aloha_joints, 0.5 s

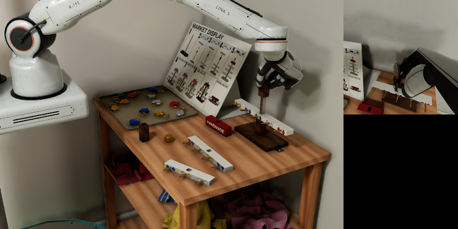R joints 37 55 63 -105 -71 148, 745 -253 210, -2 58 -82, 100 -1 -3, 22, tips 21 45 176, 34 88 178, 8 88 178, -15 61 79, -31 59 72. Torso joints 567. Camera -146 -1335 726, 41 81 -42, 89 -45 -1
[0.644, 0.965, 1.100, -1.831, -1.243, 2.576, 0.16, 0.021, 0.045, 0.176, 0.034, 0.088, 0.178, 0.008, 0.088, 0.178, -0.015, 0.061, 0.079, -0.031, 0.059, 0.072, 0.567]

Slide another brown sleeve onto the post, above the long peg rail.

[0.645, 1.055, 1.095, -1.808, -1.180, 2.469, 0.05, 0.023, 0.058, 0.173, 0.033, 0.080, 0.176, 0.008, 0.083, 0.176, -0.014, 0.061, 0.079, -0.030, 0.059, 0.073, 0.567]
